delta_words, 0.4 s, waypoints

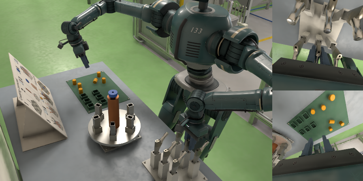R -248 713 1259, 29 96 5, -18 1 98, 32. L 209 775 753, -1 100 -1, -51 0 86, 16. Base. Camera 895, 1 57 82, 100 -1 0

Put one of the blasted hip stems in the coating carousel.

R right 0 tipaway 0 L left 11 up 137 away 13 close 16 B500500500
